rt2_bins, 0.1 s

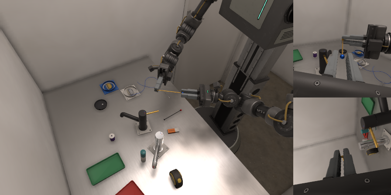R 588 67 223, 67 74 -7, -5 -5 -100, 8. L 481 141 222, 87 -50 -2, -49 -86 -13, 19. Base. Camera 859 646 928, -22 -59 -77, -93 36 0

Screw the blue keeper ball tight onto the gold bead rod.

0 128 128 128 128 128 128 255 128 128 128 121 131 128 199 128 128 128
